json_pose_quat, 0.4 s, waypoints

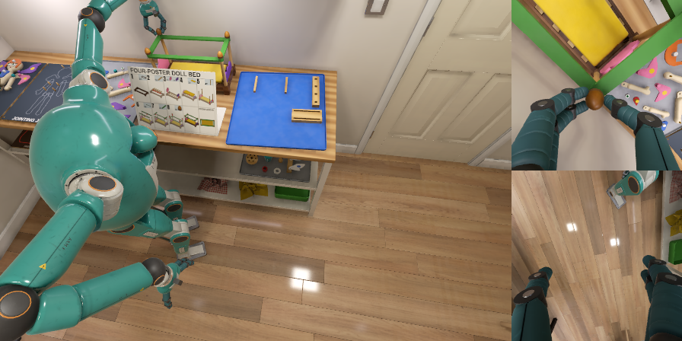R 112 -456 64, 1 1 -100, 64 77 1, 126, tips 0 -75 146, 12 74 147, -12 74 147. L 318 747 247, 1 -1 -100, -97 -26 -1, 20, tips 0 18 145, 12 -20 146, -12 -18 146. Base. Camera 365 -686 1024, 14 49 -86, 93 -36 -5
{"right": {"position": [0.112, -0.456, 0.064], "rotation": [0.002, 0.342, 0.940, 0.005], "gripper": 0.126, "thumb": [0.000, -0.075, 0.146], "index": [0.012, 0.074, 0.147], "middle": [-0.012, 0.074, 0.147]}, "left": {"position": [0.318, 0.747, 0.247], "rotation": [0.001, 0.792, -0.610, 0.006], "gripper": 0.020, "thumb": [0.000, 0.018, 0.145], "index": [0.012, -0.020, 0.146], "middle": [-0.012, -0.018, 0.146]}, "base": [0.000, 0.000, 0.000]}

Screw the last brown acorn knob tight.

{"right": {"rotation": [0.002, 0.335, 0.942, 0.003]}, "left": {"position": [0.319, 0.749, 0.246], "rotation": [-0.002, 0.437, -0.899, 0.007], "gripper": 0.001, "thumb": [0.000, -0.004, 0.135], "index": [0.012, -0.002, 0.140], "middle": [-0.012, -0.002, 0.140]}}
